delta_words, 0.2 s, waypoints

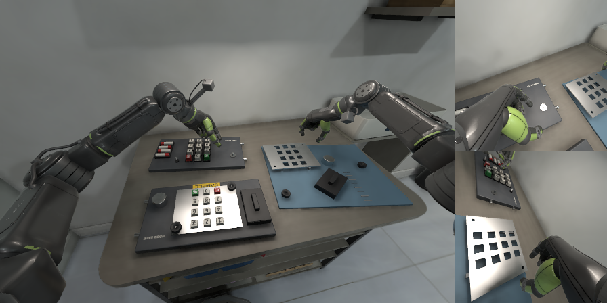R 323 378 529, 6 99 9, -74 -2 67, 29, tips 15 16 124, 15 77 126, 6 43 74, -10 40 66, -21 39 60. L -32 353 469, 53 82 -22, 0 -25 -97, 28, tips 15 -17 124, 15 -77 125, 6 -43 74, -10 -40 66, -21 -39 60. Base. Head 10 41. Camera 468, 0 65 76, 100 0 0

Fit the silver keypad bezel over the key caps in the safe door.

R right 0 close 1t500500500i500500500m500500500r500500500l500500500 L right 53 down 1 near 1 tipaway 1 tipleft 3 open 1t500500500i500500500m499500500r500499500l500500500 B500500500
